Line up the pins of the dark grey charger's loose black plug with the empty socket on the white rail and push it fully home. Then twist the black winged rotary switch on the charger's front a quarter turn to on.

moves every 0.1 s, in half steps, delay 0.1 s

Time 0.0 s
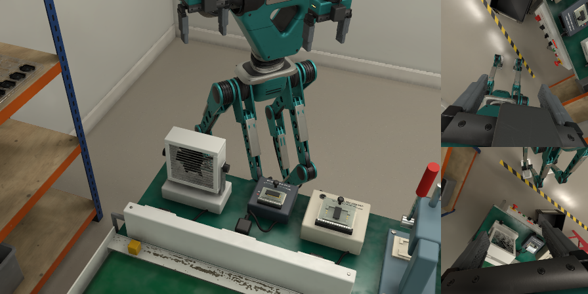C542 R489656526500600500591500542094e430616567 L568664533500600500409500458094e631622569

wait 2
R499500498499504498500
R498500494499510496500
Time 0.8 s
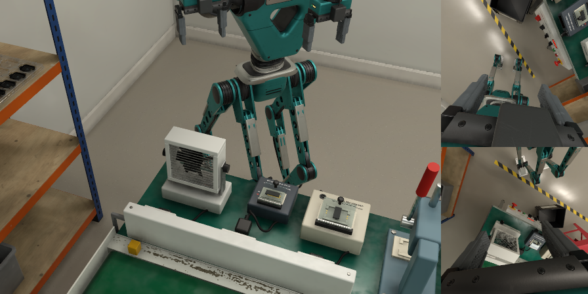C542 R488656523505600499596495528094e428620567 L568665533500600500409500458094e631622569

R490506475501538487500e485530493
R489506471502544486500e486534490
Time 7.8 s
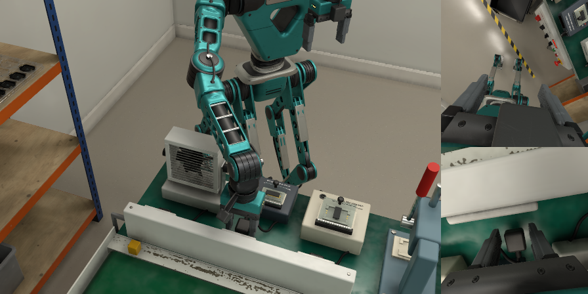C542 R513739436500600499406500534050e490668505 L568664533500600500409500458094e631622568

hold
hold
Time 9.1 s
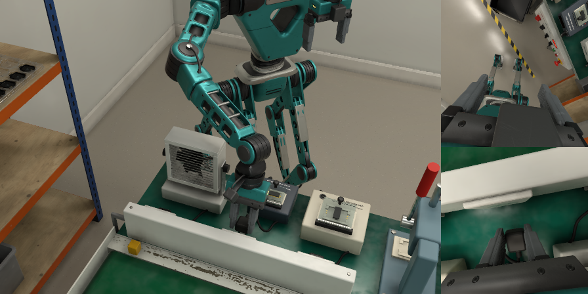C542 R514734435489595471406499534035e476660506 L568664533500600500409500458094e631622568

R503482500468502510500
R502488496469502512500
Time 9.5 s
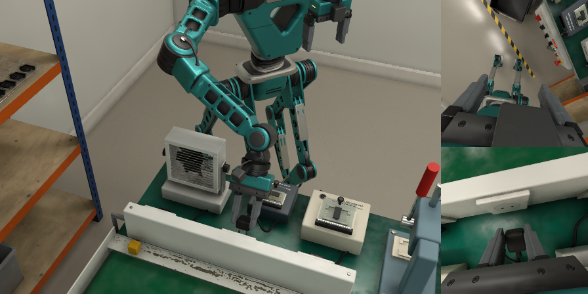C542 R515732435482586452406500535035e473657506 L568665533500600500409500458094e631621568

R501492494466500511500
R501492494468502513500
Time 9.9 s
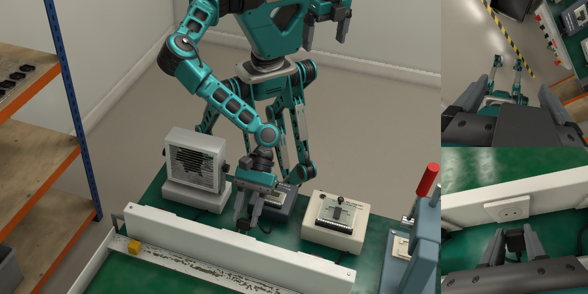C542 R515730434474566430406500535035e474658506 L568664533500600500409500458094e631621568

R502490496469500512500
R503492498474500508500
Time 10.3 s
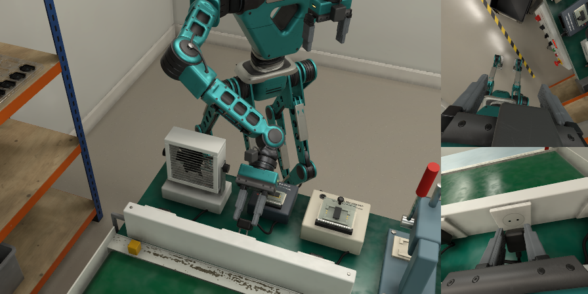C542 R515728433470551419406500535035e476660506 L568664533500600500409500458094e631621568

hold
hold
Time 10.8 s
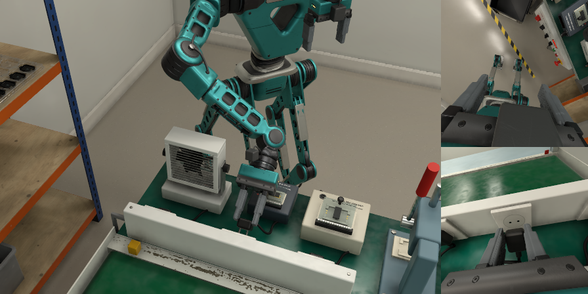C542 R515728433470549418406500535035e477661506 L568664533500600500409500458094e631621568

R496500488483500507500
R495500486479500508500
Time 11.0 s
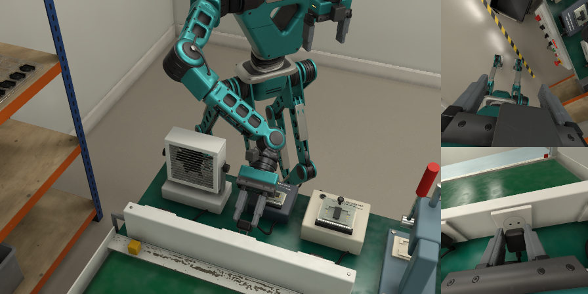C542 R515728432469544416406500535035e478662506 L568664533500600500409500458094e631621568

R494500485479500508500e522512497
R491500484480500507500e522504497
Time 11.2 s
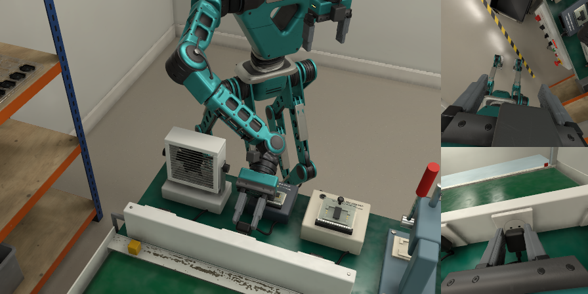C542 R514728430468536412406500535035e480664505 L568664533500600500409500458094e631621568

R491500484488502504500e518502497
R495500486
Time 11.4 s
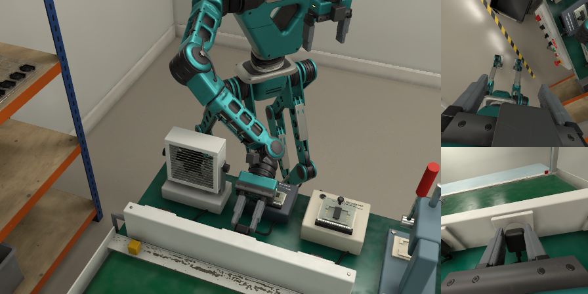C542 R514728429467531411406501535035e482664505 L568665533500600500409500458094e631621568

R495500489498500501500
R494500492
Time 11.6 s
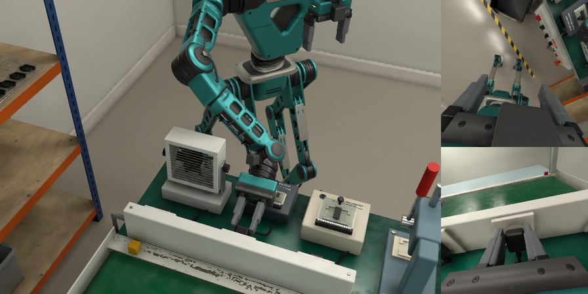C542 R513728428467531411406501535035e482664505 L568664533500600500409500458094e631621568

R495502493
hold
hold
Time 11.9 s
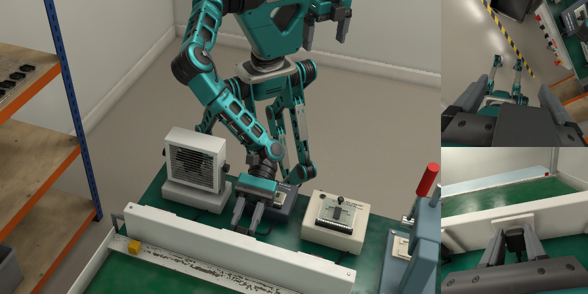C542 R513728428467531411406500535035e482664505 L568664533500600500409500458094e631621568

R497504495498502501508
hold
R497508495
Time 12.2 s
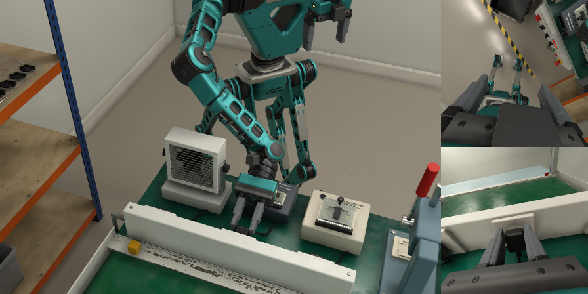C542 R513728428467530411406500535035e483664505 L568664533500600500409500458094e631621568

R495510493
R495516493502500499500
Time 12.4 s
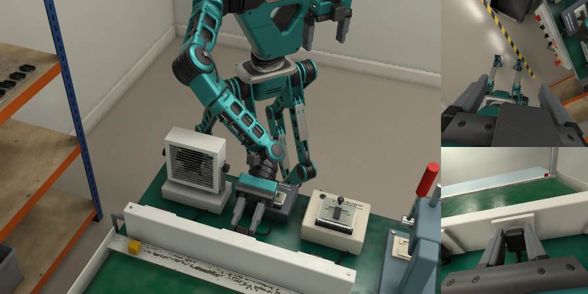C542 R514728428466529411406500535035e483665505 L568664533500600500409500458094e631621568

R495520493503500498500
R495522493507500495500
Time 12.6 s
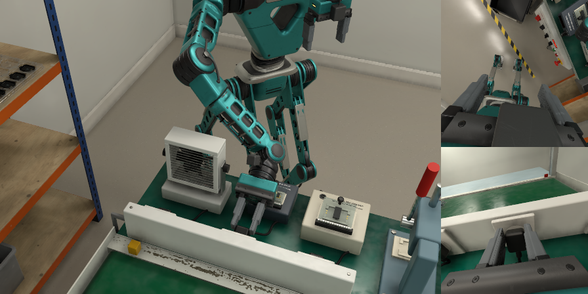C542 R514728428466529410406500535035e483665505 L568664533500600500409500458094e631621568

R495526496511500495500
R495528496514500495500
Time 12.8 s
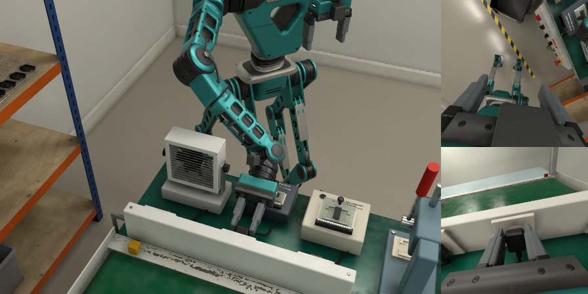C542 R514728428466530411406501535036e483665505 L568664533500600500409500458094e631621568

R495530496514500495500
R495526496515500494508
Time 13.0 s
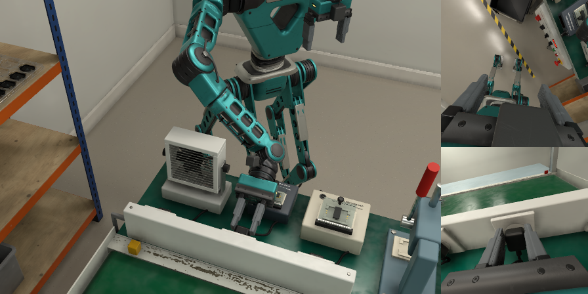C542 R514729428467534412406500535036e483665505 L568664533500600500409500458094e631621568

R495526496517500493500
R495522493517500493500
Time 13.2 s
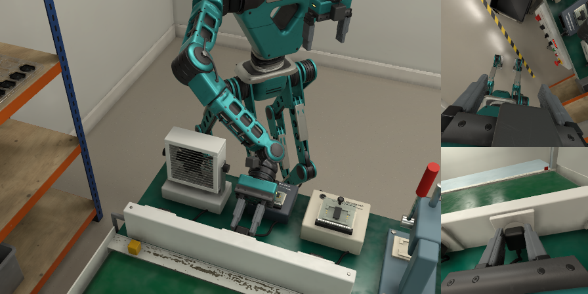C542 R514730428467537413406500535036e482664505 L568664533500600500409500458094e631621568

R495516496518500495500
R496516498520500493500
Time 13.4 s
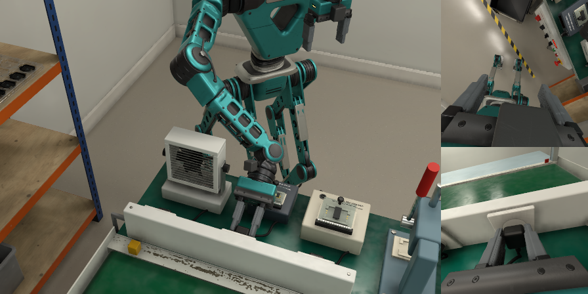C542 R513732427468542415406501535036e481664505 L568664533500600500409500458094e631622568

R496518498520500491500
hold
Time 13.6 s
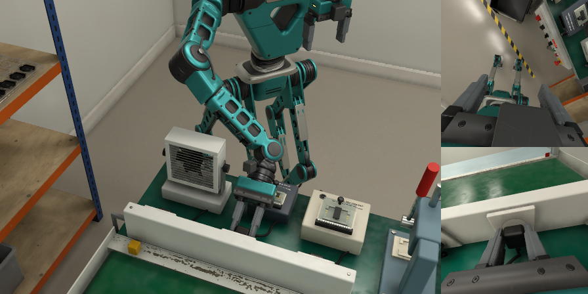C542 R513732427469548418406500535036e480663505 L568664533500600500409500458094e631621568

R496510498
R497506500504500499500
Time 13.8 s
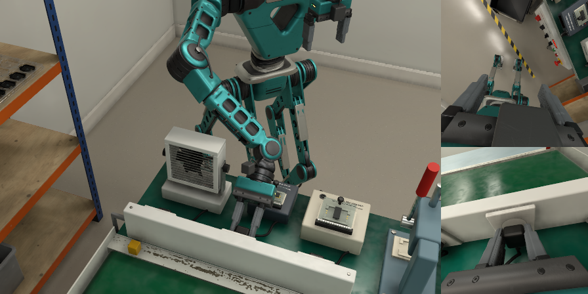C542 R513732427470552420406501535036e480662505 L568664533500600500409500458094e631621568

R498504501
R498502501
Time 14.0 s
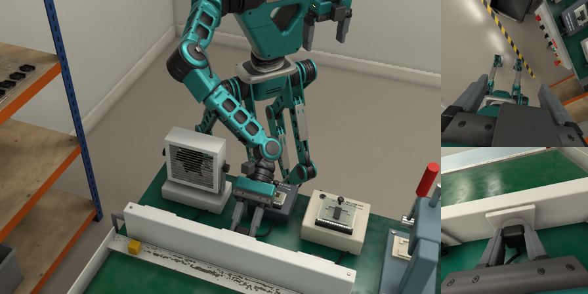C542 R513732427471553420406501535036e479662505 L568664533500600500409500458094e631621568

hold
hold
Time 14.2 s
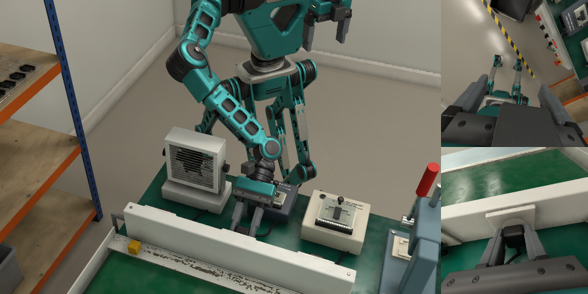C542 R513732427471553421406501535036e479662505 L568664533500600500409500458094e631621568

R497504500
R497506500501500502500
R496510498
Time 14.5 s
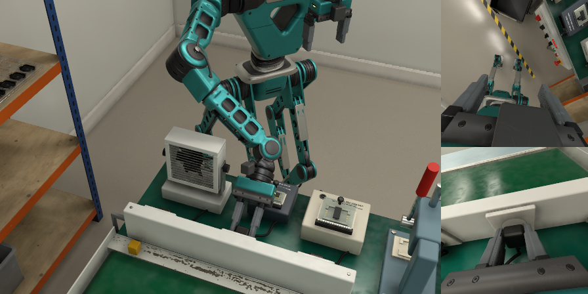C542 R513732427471553421406501535036e479662505 L568664533500600500409500458094e631621568

R496512498
R496514498
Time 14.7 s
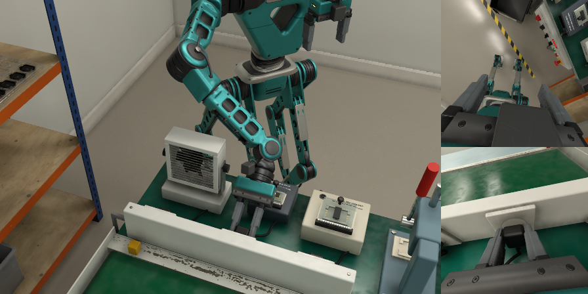C542 R513732427470553420406500535036e479662505 L568664533500600500409500458094e631621568

R496516498
R495518496504500499500
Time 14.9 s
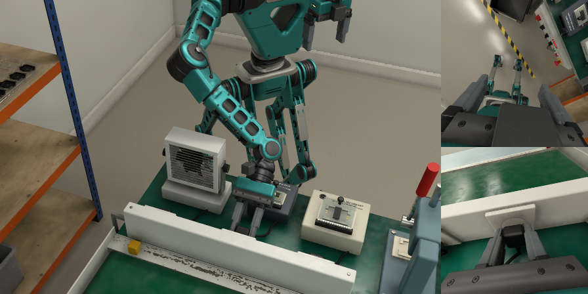C542 R513733427470552420406500535036e480663505 L568664533500600500409500458094e631621568

R497520495506500498500
R495514496506500498500
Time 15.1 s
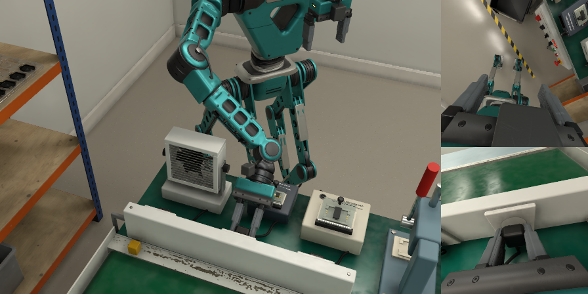C542 R513734427471553420406500535036e480663505 L568664533500600500409500458094e631621568

hold
R496508498
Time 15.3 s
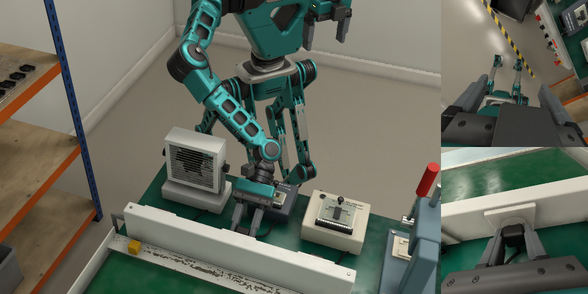C542 R513734427471554421406500535036e480663505 L568664533500600500409500458094e631621568

R496504498
hold
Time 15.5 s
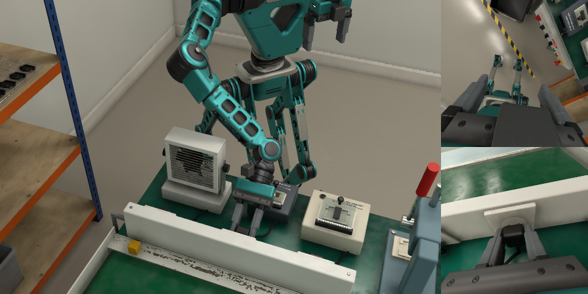C542 R513734427471554421406500534036e479663505 L568664533500600500409500458094e631621568

hold
R496504498500502500490
R495506493491502504500
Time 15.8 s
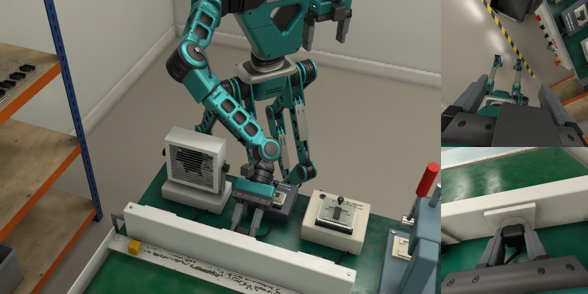C542 R513734427471555421406500534036e479662505 L568664533500600500409500458094e631621568

R494508487481502508500
R490508482485500506500
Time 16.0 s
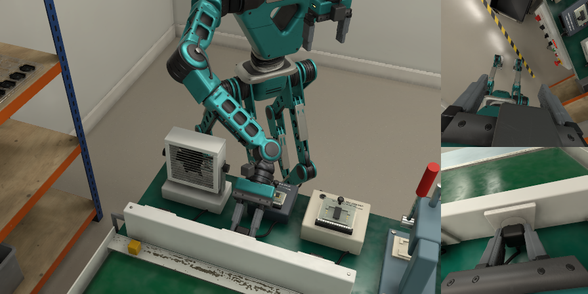C542 R513734427470552420406500535035e480663505 L568664533500600500409500458094e631621568

R490506478492500503500
R488506476
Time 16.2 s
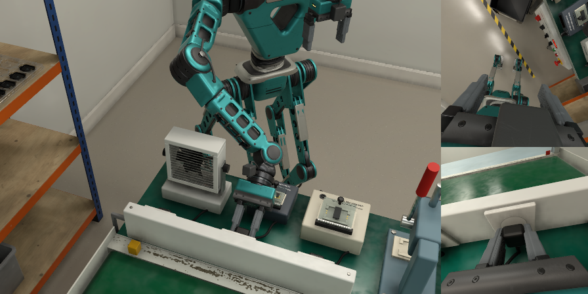C542 R513734426469545416406500535035e482665505 L568664533500600500409500458094e631621568

R487506475497500502500
R486506473
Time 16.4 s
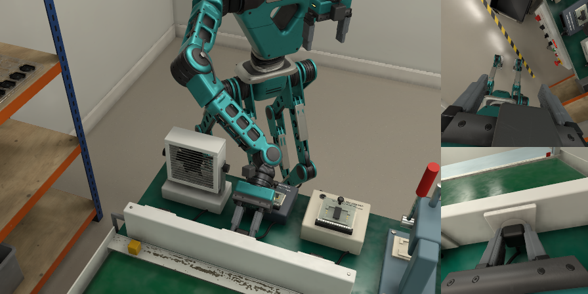C542 R513734426469545416406500535035e482666505 L568664533500600500409500458094e631621568

R485506471497500502500
R484506470
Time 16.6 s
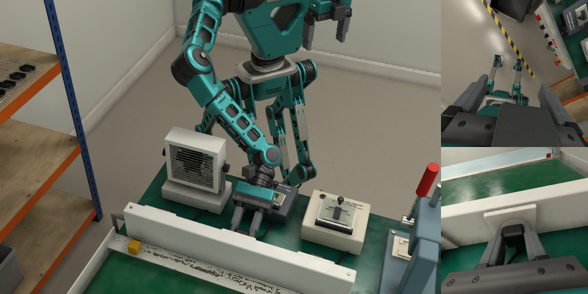C542 R513734425469544416406500535035e482666505 L568664533500600500409500458094e631621568

R483506468497500502500
hold
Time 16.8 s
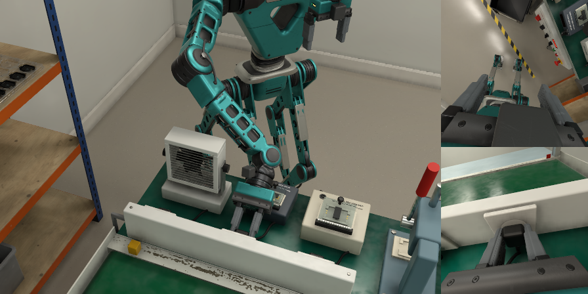C542 R512734425469543415406500535035e482666505 L568664533500600500409500458094e631621568

R483506468497502502500
hold
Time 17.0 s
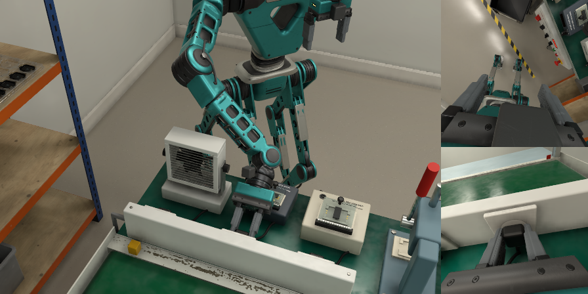C542 R512734425469543415406500534035e482666505 L568664533500600500409500458094e631621568

R483506468495500503500
R481506469
